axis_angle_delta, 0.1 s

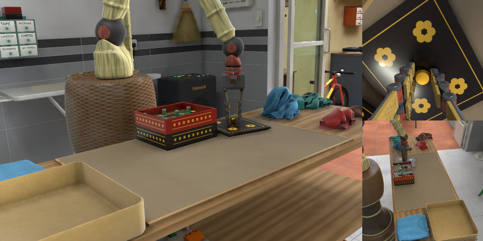R 536 105 48, -1 0 -100, 92 40 -1, 25. Base. Camera 1042 -1245 398, -47 85 -24, 88 47 -4

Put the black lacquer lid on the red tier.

position: 0.1 0.0 0.4; rotation: 0.21 -0.77 0.61 0.2; gripper: 0.1
